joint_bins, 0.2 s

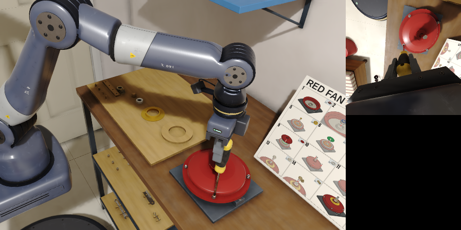R joints 47 41 53 0 86 -164, 440 -400 218, 1 0 -100, 89 46 1, 31. Torso joints 498. Base. Camera 52 -738 715, 46 63 -62, 82 -57 3

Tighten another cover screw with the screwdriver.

128 128 128 128 128 128 50 128 128 128 128
